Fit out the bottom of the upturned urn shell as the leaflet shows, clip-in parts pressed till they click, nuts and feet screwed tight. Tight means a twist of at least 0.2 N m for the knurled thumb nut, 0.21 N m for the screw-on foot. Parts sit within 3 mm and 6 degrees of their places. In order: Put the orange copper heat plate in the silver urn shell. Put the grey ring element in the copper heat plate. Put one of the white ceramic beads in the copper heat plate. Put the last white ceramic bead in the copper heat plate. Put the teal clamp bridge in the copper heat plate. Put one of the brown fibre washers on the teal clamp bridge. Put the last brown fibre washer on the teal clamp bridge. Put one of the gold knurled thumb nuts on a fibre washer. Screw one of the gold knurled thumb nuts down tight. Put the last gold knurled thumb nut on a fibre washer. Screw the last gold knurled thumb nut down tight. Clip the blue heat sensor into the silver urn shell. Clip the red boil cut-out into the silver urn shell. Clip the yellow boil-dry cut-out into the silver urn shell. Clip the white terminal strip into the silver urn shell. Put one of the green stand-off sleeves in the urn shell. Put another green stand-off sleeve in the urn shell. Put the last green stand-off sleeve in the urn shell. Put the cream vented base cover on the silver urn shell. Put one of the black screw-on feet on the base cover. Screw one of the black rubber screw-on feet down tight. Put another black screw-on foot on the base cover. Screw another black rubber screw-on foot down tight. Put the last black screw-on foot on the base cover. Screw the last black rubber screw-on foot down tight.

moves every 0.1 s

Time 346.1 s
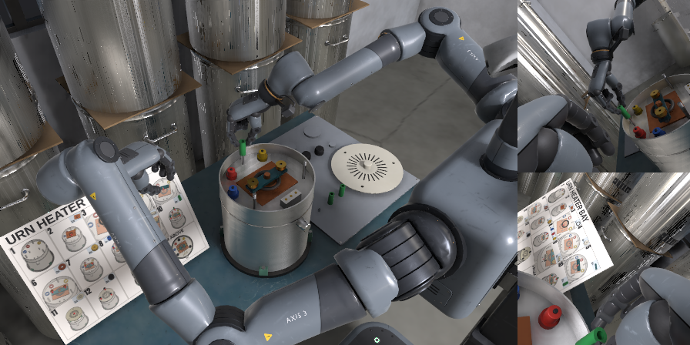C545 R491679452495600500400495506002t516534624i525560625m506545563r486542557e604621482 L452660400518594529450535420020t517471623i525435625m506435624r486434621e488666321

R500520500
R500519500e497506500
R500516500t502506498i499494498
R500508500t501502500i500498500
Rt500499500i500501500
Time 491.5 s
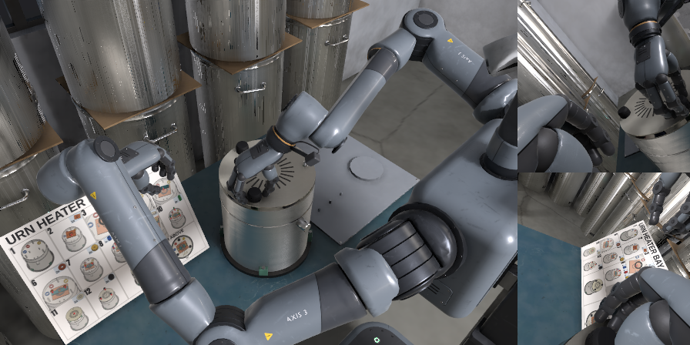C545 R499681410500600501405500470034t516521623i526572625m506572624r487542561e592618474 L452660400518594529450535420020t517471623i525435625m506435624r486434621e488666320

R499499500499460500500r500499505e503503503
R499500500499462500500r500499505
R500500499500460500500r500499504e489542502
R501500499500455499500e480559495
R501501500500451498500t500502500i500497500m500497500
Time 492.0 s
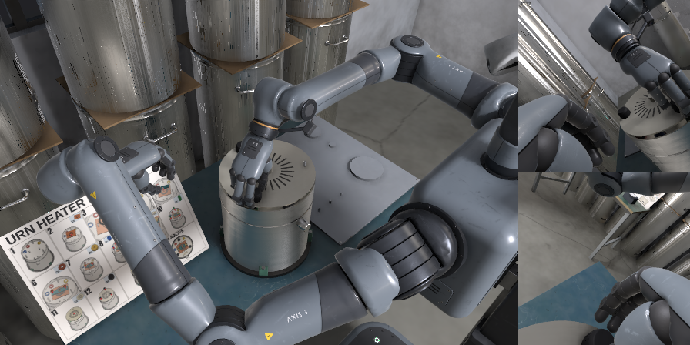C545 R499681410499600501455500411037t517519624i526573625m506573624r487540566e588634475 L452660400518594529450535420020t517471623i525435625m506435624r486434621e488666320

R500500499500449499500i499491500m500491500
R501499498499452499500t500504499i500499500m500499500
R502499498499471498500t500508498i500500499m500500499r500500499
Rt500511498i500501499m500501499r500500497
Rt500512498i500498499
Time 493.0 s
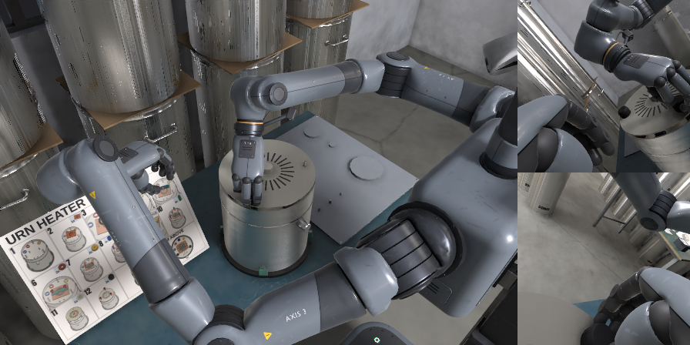C545 R499681411500600501484500401022t515526623i525566624m506563622r487540560e580640468 L452660401519594529450535420020t517471623i525435625m506435624r486434621e488666321

R502499495499529500500t504527492i499490497m500493498e518491519
R501499495499529499500t505526492r500501498e516490515
R501499495500530499500t506526492i499490497e516486513
R501499495500530500500t507526492r500501499
R500499495500530500500r500501499
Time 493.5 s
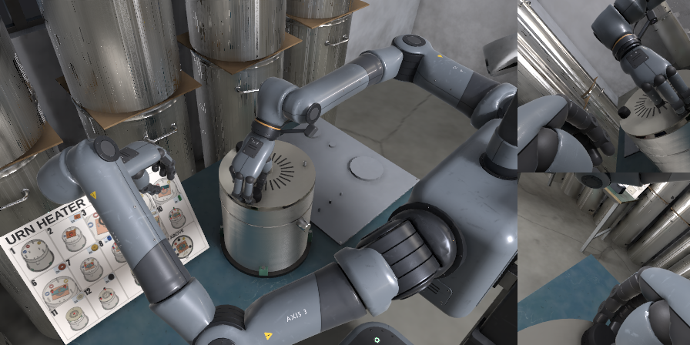C545 R499681411499600501434500425022t514526623i525565624m506563623r487541558e590634476 L452660401518594529450535420020t517471623i525435625m506435624r486434621e488666321

R500499495500530499500
R500499495499530499500
R500499495499530500500
R500499495500530500500t509527491r500501499
R500499496500531500500
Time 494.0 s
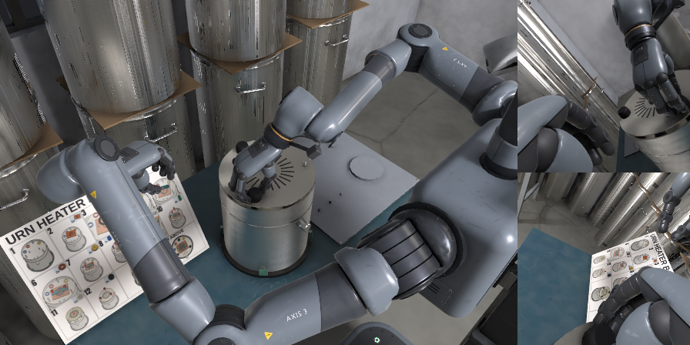C545 R499681411500600500404500471021t513526623i525565624m506563623r486543557e592628477 L452660401518594529450535420020t517471623i525435625m506435624r486434621e488666321

R500499496500531500500
R500499496501531500500t511526492
R499499496501529500500
R499499496500522500500e488494489
R499499496500516500500t513526492m500491497
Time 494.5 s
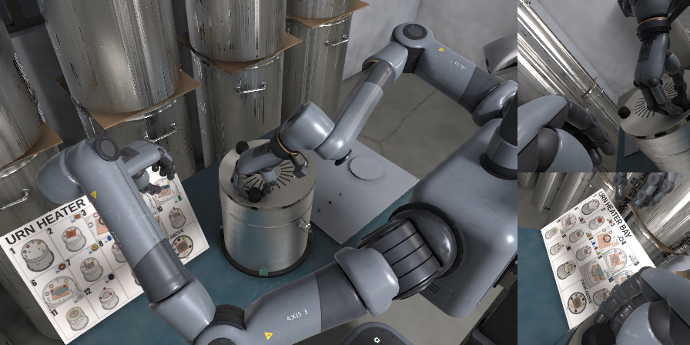C545 R499681411500600500401500517021t511527623i525565624m506564623r486543556e588626473 L452660401518594529450535420020t517471623i525435625m506435624r486434621e488666320

R500500499500499500500
R500500499500494500500t515526491m500491496
hold
hold
hold
R500500499500500500500t513525491i499489497
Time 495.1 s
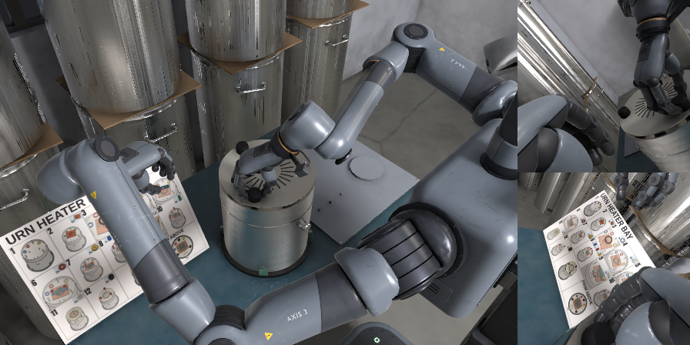C545 R499681411499600500401499513021t514528623i525566624m506564623r486543556e589626474 L452660400518594529450535420020t517471623i525435625m506435624r486434621e488666320

hold
hold
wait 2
Rt507512497i499494498m500496498
Rt499500500i500499500m500499500
Rt500499500i500501500m500501500
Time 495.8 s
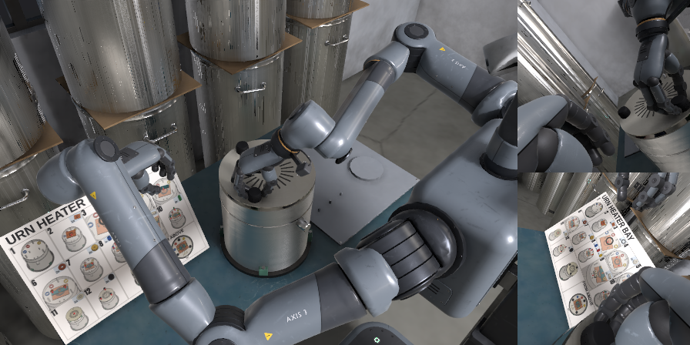C545 R499681411499600500401499511023t514526623i525567624m506564623r486543556e589626475 L452660400518594529450535420020t517471623i525435625m506435624r486434621e488666320

Rt500499500i500502500m500502500
Rt501499500i500502500m500502500
Rt501498500i500503500m500503500
Rt502495500i500504500m500505500r500498504
Rt503495500i500503500m500506501r500497506
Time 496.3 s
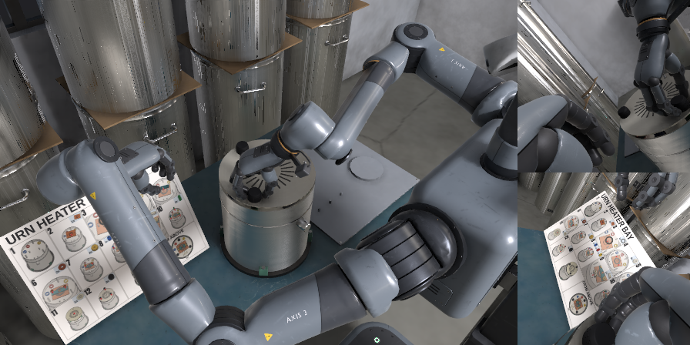C545 R499681411499600500401499512032t515522623i526571624m506569623r487542558e589626474 L452660400518594529450535420020t517471623i525435625m506435624r486434621e488666320

Rt502497500m500504501r500498507
Rt501500500r500499506
R500494500500501500500r500500505
R500485500500502500500
R501480510t500498500i500503500m500503500
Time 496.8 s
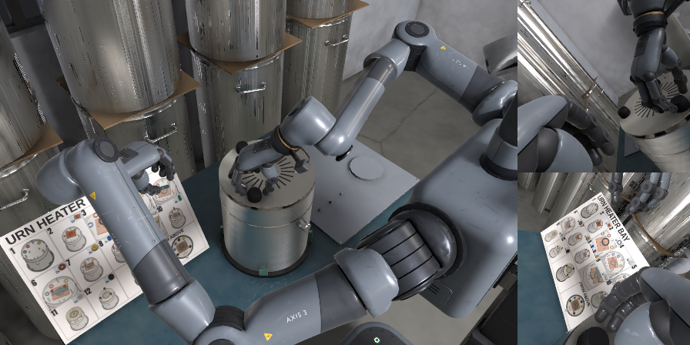C545 R499677411499600500401499514035t517521623i526572624m506572624r487540566e589625474 L452660400518594529450535420020t517471623i525435625m506435624r486434621e488666320

R504482528500499500500
R508487542
R510493550499498499500
R509495553500498499500e534499518
R508495553500498500500e534498515
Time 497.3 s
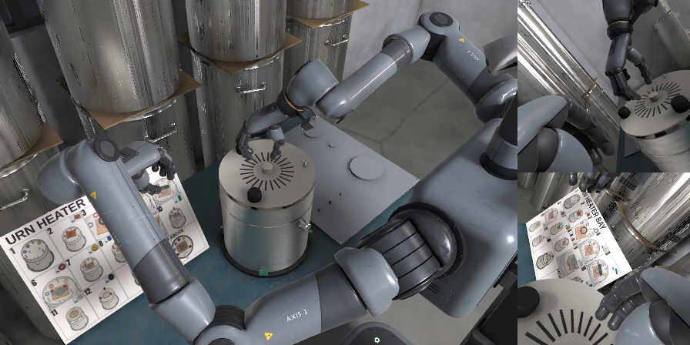C545 R503672437500600500401500511040t517519623i526575624m506575624r487540566e604623483 L452660401518594529450535420020t517471623i525435625m506435624r486434621e488666320

R508496551500498500500e531500512
R509496551500498500500e529502510
R509499553e527502508
R508505552500498500500
R507515549500498500500
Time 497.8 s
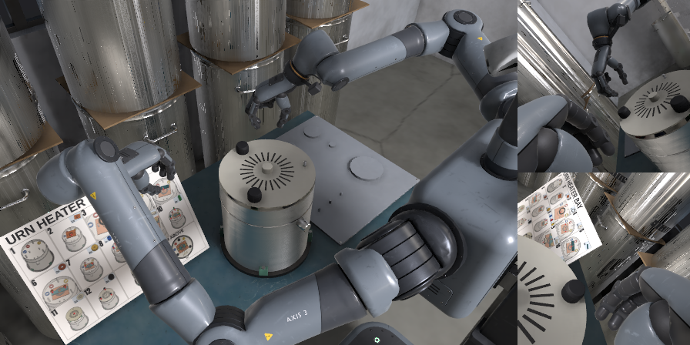C545 R508672465499600500400499507040t517519623i526575624m506575624r487540566e620625488 L452660400518594529450535420020t517471623i525435625m506435624r486434621e488666320

R506523546500498500500
R505532540500498500500
R504540533500498500500
R503545528501498500500e502517502
R502547524501498500500e499516501
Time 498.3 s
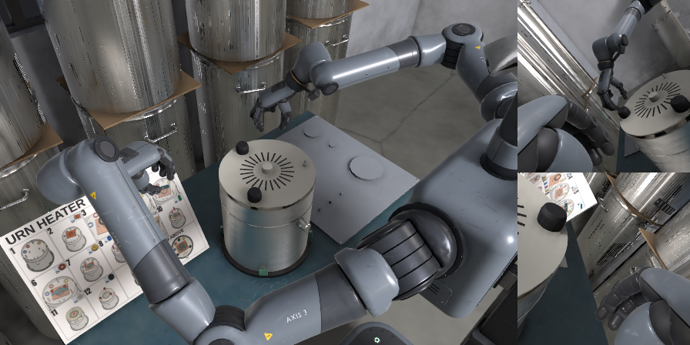C545 R510693485500600500400500503040t517519623i526575624m506575624r487540566e625634490 L452660400518594529450535420020t517471623i525435625m506435624r486434621e488666320

R502547522
R502549521500499500500
R502548522500498500500
R501548522
R502547522500498501500
